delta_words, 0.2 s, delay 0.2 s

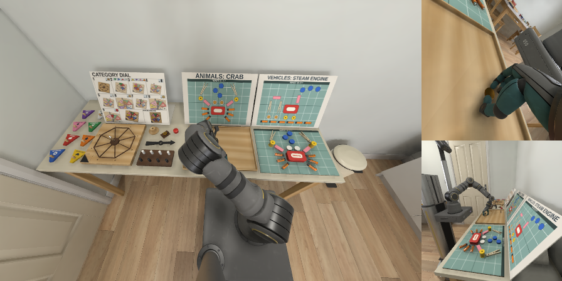R 54 698 346, 0 100 0, 69 0 -72, 10, tips 14 22 91, 15 53 91, 5 37 62. Base. Camera 700, 0 83 56, 100 0 0

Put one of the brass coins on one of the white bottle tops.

R up 4 tipaway 0 close 3t500503499i500497499m500500496
